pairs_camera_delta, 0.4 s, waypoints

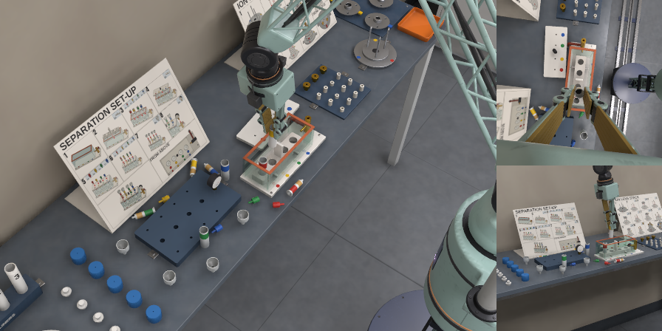R 68 -104 1743, 11 50 86, 78 49 -39, 23. Camera 1492, 1 -62 -78

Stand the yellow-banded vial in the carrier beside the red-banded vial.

position x=+2 y=+32 z=+48 rotation rx=+1.3 ry=-0.2 rz=-0.8 grip=-2
